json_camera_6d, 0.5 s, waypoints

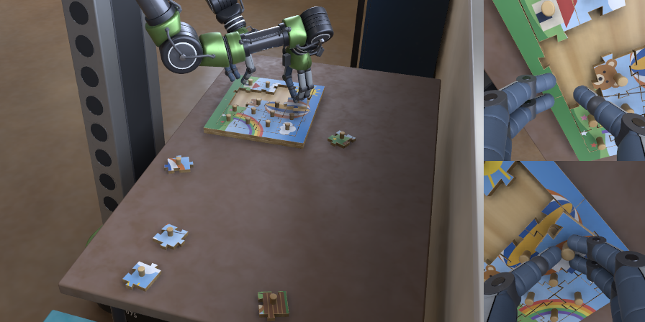R 153 -187 1609, 4 82 57, 57 45 -68, 6, tips 0 -11 146, 12 12 146, -12 11 147. L -8 -248 1689, 0 82 58, 73 39 -56, 18, tips 0 18 146, 12 -17 147, -12 -17 146. Base. Camera 852, 0 -82 -58
{"right": {"position": [0.153, -0.187, 1.609], "rotation": [0.817, -0.355, 0.454, 0.575, 0.453, -0.682], "gripper": 0.006, "thumb": [0.000, -0.011, 0.146], "index": [0.012, 0.012, 0.146], "middle": [-0.012, 0.011, 0.147]}, "left": {"position": [-0.008, -0.248, 1.689], "rotation": [0.686, -0.421, 0.594, 0.728, 0.395, -0.561], "gripper": 0.018, "thumb": [0.000, 0.018, 0.146], "index": [0.012, -0.017, 0.147], "middle": [-0.012, -0.017, 0.146]}, "base": [0.000, 0.000, 0.000]}

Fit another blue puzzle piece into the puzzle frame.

{"right": {"position": [0.170, -0.215, 1.681], "rotation": [0.909, -0.239, 0.342, 0.417, 0.522, -0.744], "gripper": 0.002, "thumb": [0.000, -0.009, 0.145], "index": [0.012, 0.011, 0.146], "middle": [-0.012, 0.010, 0.146]}, "left": {"position": [-0.007, -0.248, 1.689], "rotation": [0.686, -0.420, 0.594, 0.728, 0.395, -0.561], "gripper": 0.018, "thumb": [0.000, 0.017, 0.146], "index": [0.012, -0.016, 0.147], "middle": [-0.012, -0.017, 0.146]}, "base": [0.000, 0.000, 0.000]}
